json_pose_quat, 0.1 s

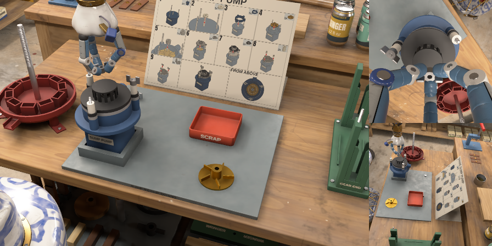R 461 -33 1052, 0 0 -100, -31 95 0, 12, tips 0 -14 145, 11 6 145, -13 8 145. Base. Camera -247 -452 1530, 75 24 -62, 31 -95 1
{"arm": {"position": [0.461, -0.033, 1.052], "rotation": [0.002, -0.155, 0.988, -0.002], "gripper": 0.012, "thumb": [0.000, -0.014, 0.145], "index": [0.011, 0.006, 0.145], "middle": [-0.013, 0.008, 0.145]}, "base": [0.000, 0.000, 0.000]}

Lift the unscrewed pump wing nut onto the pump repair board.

{"arm": {"position": [0.514, -0.039, 1.052], "rotation": [0.003, -0.138, 0.990, -0.002], "gripper": 0.000, "thumb": [0.000, -0.007, 0.142], "index": [0.001, 0.002, 0.140], "middle": [-0.002, 0.001, 0.138]}}
